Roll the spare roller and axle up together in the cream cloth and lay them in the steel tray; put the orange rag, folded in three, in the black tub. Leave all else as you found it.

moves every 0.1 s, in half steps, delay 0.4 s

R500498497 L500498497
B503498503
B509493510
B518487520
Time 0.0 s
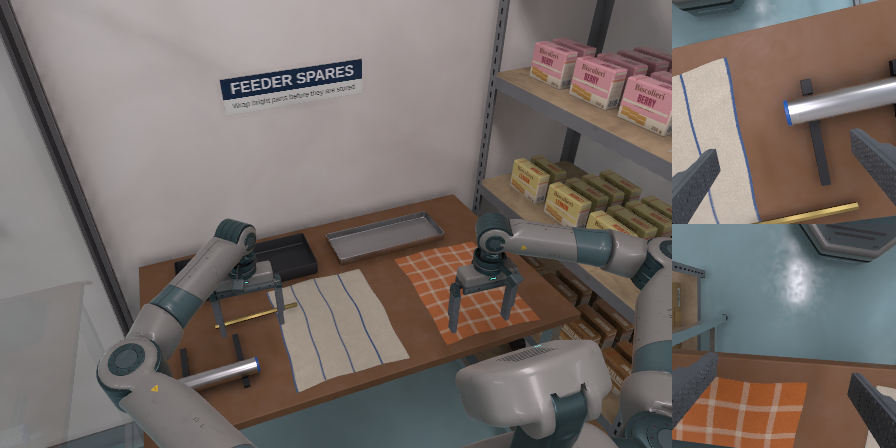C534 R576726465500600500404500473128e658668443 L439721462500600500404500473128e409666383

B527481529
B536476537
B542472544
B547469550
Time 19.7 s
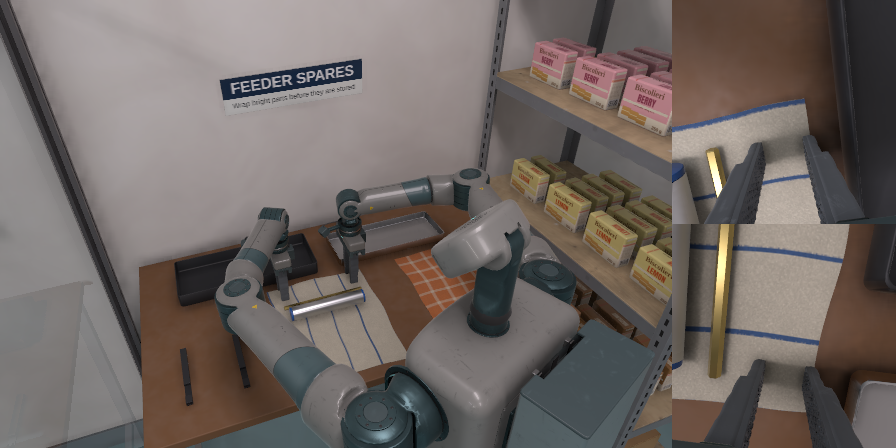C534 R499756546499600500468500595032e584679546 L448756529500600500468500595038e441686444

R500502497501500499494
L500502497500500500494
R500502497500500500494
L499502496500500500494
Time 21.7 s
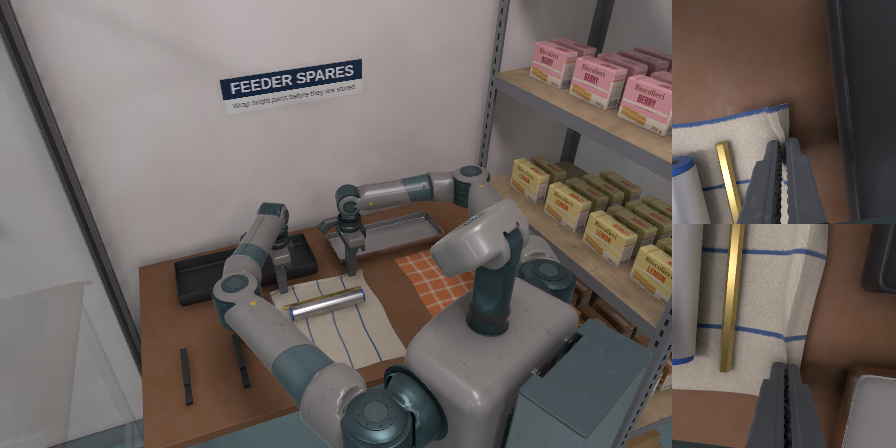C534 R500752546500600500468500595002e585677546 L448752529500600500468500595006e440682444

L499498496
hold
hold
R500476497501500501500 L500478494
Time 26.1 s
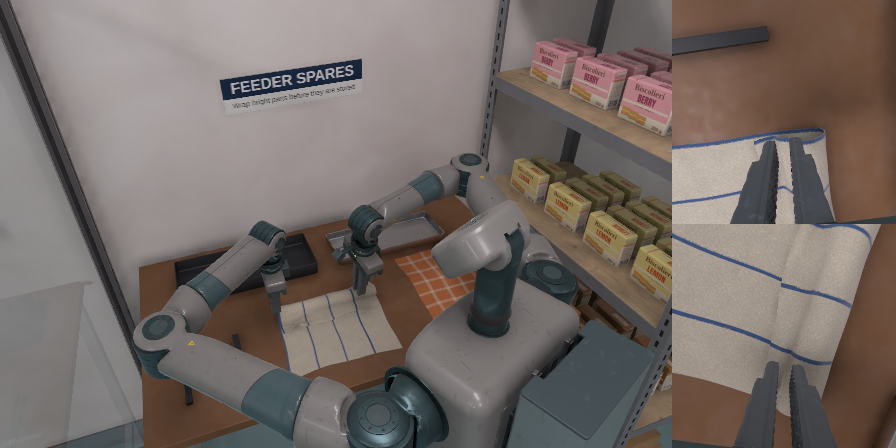C534 R503739513493598517450482585012e581667545 L445736495495599515469484594012e412675408

R439496519490458490500 L424486512490500499500
R439496519491458492500 L459492505
R447506518491462494500
R461522518494472497500
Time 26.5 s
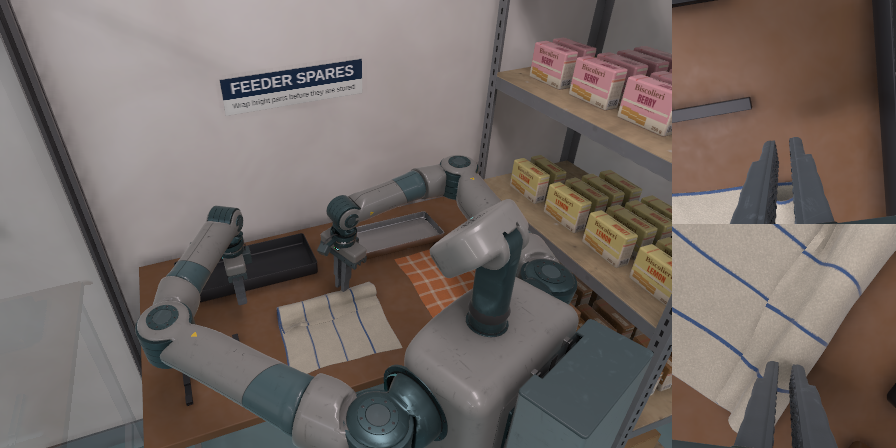C534 R491739516495600508428491568012e574668544 L422732500500600504468496595012e414672411

R476528516497484497500
R490520510
hold
L501498499
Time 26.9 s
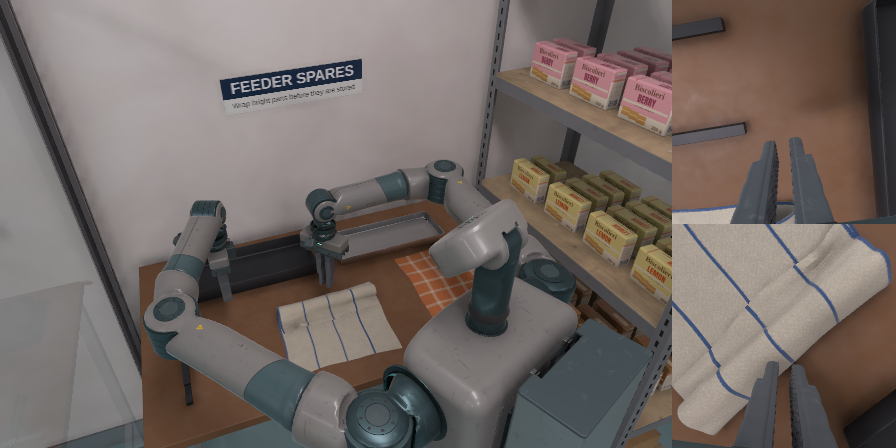C534 R481739520499600501412499548012e565669541 L415731501501600500469500595012e416671415

hold
hold
hold
hold
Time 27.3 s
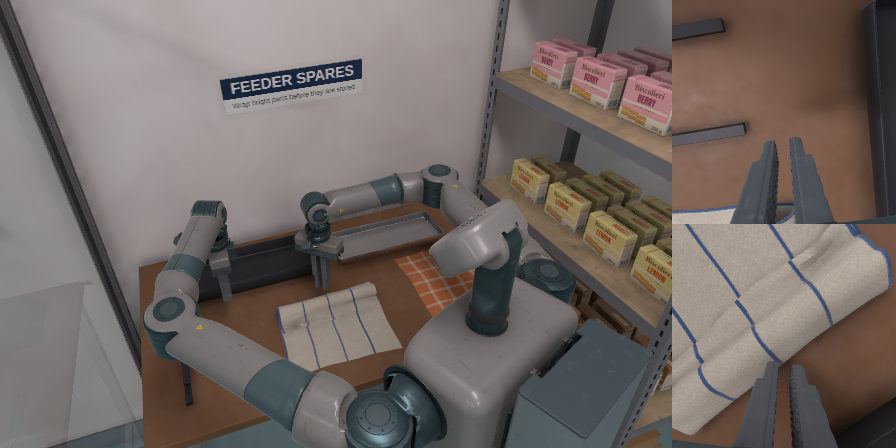C534 R479743522501600500410501544012e562672540 L415731501500600500468500595012e416671415

R503498500 L503498500
hold
R503498500 L503498500
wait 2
R500516503500500500517
R500532503
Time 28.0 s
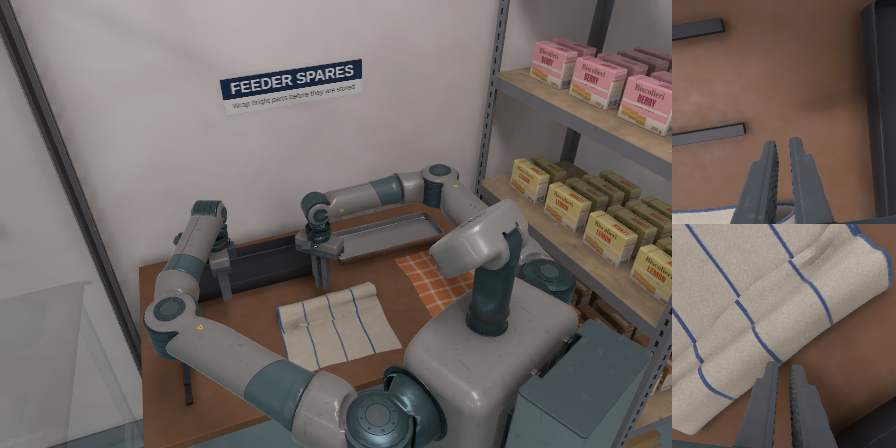C534 R479743522500600500410500544012e562672540 L415731501500600500468500595012e416671416

R506528491
R510510476
R516498454
R522496443
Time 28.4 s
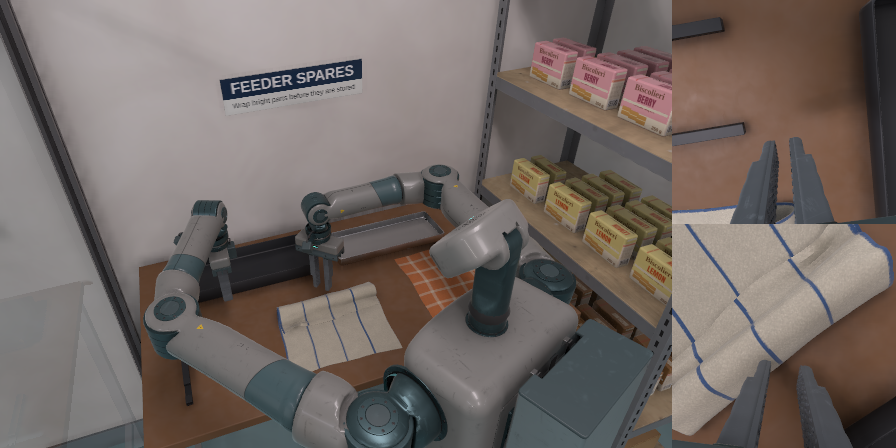C534 R479744522500600500410500544029e562673540 L415731501500600500468500595012e416671416

R523500436
R523502436
R523504436e496500499
R524504435e496500499
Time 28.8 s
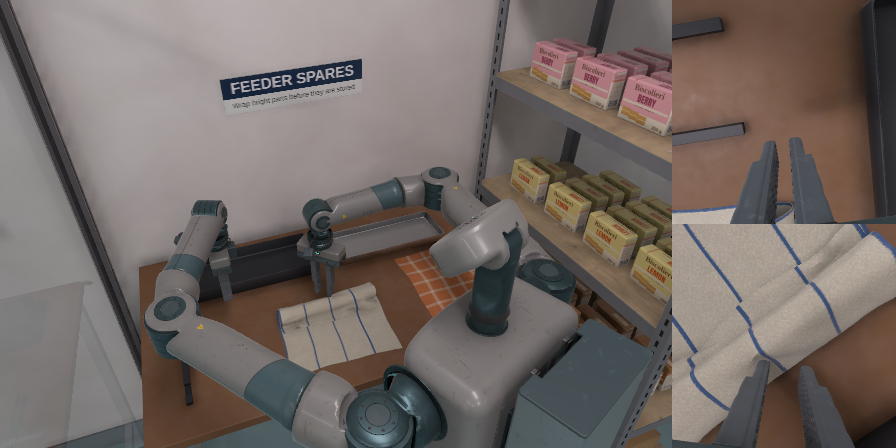C534 R480746518500600500410500544029e562674540 L415731501500600500468500595012e417671416

R524504435e490496496
R524506435e491504497
R524506435e486502495
R524504437e487506496
